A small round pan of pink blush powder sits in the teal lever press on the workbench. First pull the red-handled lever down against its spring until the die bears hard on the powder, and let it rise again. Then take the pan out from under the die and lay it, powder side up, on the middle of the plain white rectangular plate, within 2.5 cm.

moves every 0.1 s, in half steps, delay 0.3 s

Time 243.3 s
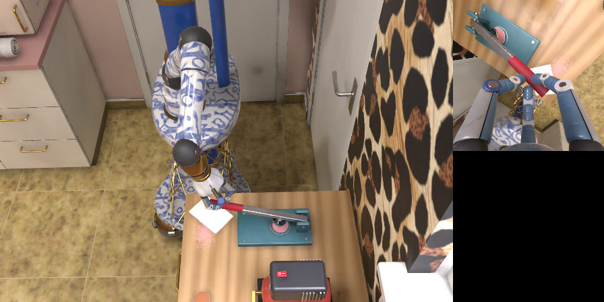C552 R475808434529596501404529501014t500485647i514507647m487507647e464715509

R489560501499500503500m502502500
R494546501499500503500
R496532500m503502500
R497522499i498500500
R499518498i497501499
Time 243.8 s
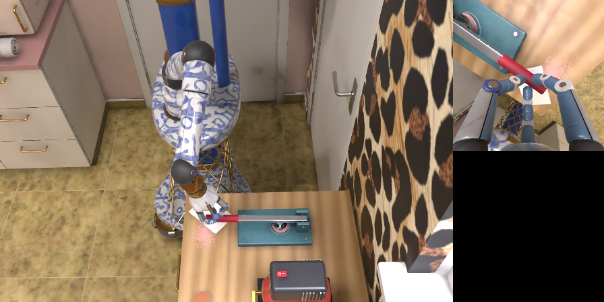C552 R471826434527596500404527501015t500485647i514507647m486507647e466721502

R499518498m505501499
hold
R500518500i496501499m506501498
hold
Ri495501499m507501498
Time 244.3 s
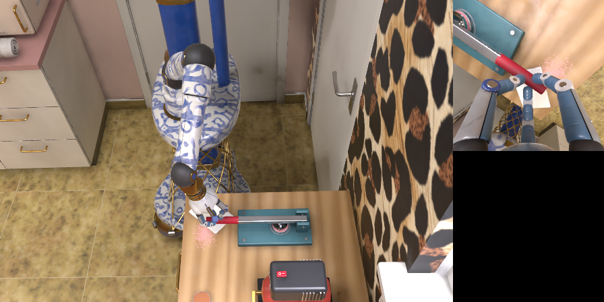C552 R470828434528596499404528501016t500485646i515507647m485507648e465722501

hold
R500514500t500499500i497502498m506502497
R502502499t500498501m506503497
R502484499i497503498
R506452499
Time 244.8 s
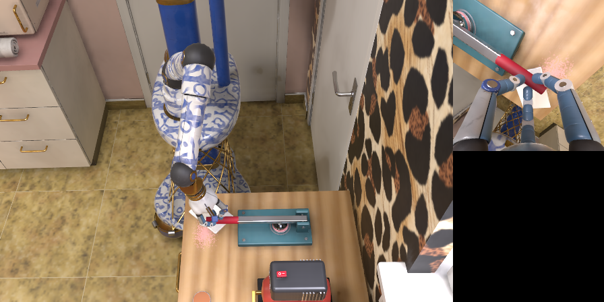C552 R470828434528596499404528501016t500485646i515507647m485507647e465722501

R511424499500500500500
R520408499501500497500i496501499m507501498
R529400499500500496500
R538400499t500500499i496499499
R545402500501500497500m506498497
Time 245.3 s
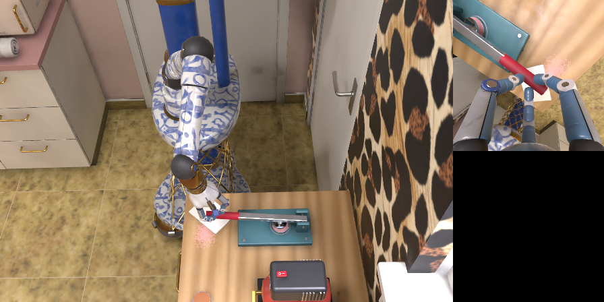C552 R473814434528596500404528501020t500483647i515510646m485511647e464717507

R553406498500500496500
R559410497500500496500i501499501m502498499e509492518
R567416500500500496500i503499501e515498512
R573420499500500496500m499499501
R573428499502500495500m498500501
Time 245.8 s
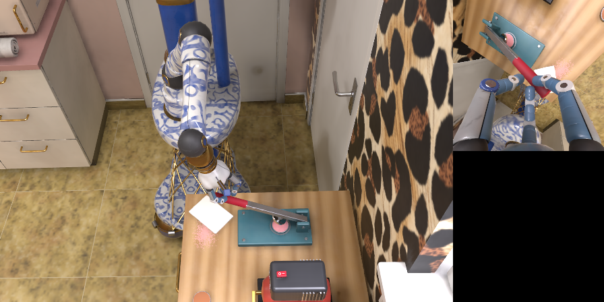C552 R485789434530595499405530501014t500483646i512509646m490509644e464712515

R570438501m497500501
R564446499501500497500m496501501
R556450501m497501501
R541442502500500496500m498501501
R522432500
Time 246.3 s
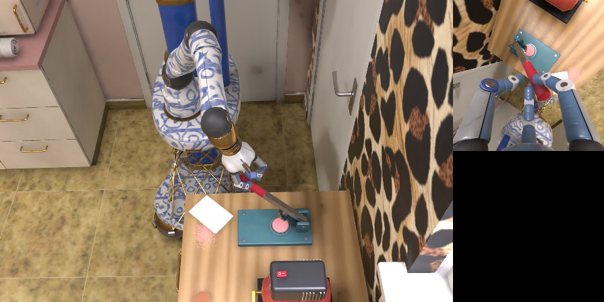C552 R504771434533594500406533501016t500483646i514508647m488508645e468713515

R476440501499500494500
R433460500500500491500
R407490502501500484500
R405520503501498479500
R429558502500498478500
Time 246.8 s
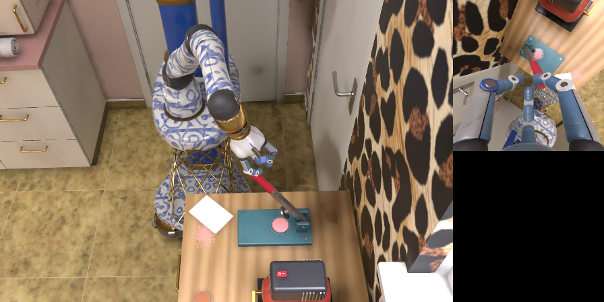C552 R501756434538592499408539501018t500483646i515508647m486509646e465713513

R460586500499500476500e482492505
R487600500499500476500
R503604501499500476500
R509606500499500476500
R513606498499500476500
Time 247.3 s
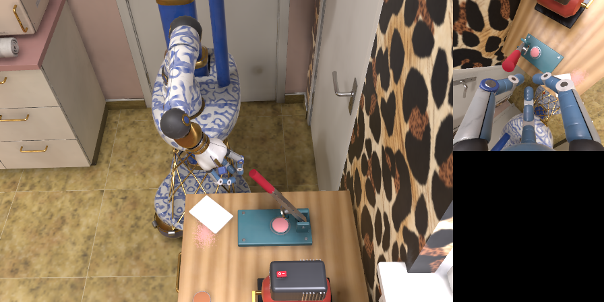C552 R489773434557582500418557500018t500483646i515508647m486509646e457709515

R517604498499500476500
R524602499498500474500
R533600499498500474500e509550442
R541598497499500476500
R546596497499500476500
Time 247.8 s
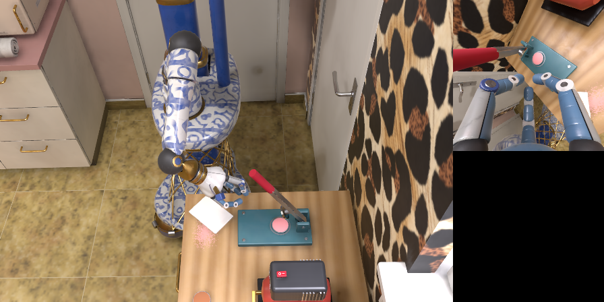C552 R493801434574567500433574500018t500483646i515508647m486509646e456716504

R547588499499500476500
R538568499499502480500
R527544500498502487500
R513520500499500494500
R504506500
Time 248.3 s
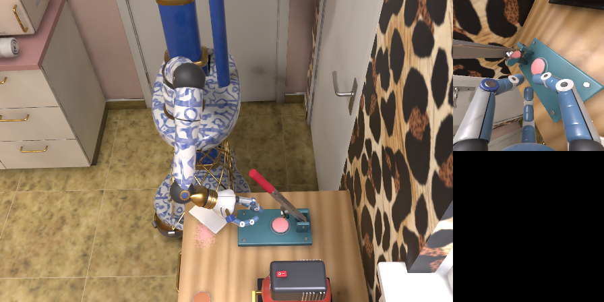C552 R505824434587549499451587500018t500483646i515508647m486509646e458732489

hold
hold
hold
Rt500510500i508505500m491505500
Rt500519492
Rt500520490i509505500m491505500
